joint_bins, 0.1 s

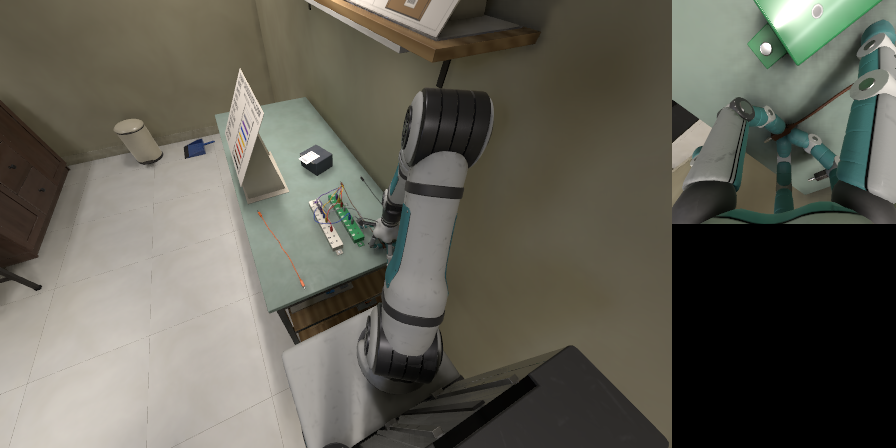R joints 34 28 126 1 25 58, 404 -231 -1, 0 0 -100, -4 -100 0, 8, tips 0 -12 132, 107 -35 134, 7 10 132, -7 10 132, -107 -35 135. Torso joints 640. Base. Head -25 51. Camera 10 153 780, 57 -27 -78, -42 -91 0

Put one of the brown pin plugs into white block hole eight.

128 128 128 128 128 128 0 128 128 128 125 129 131 128 128 128 128 128 128 127 127 128 128 128 128 128 128 128
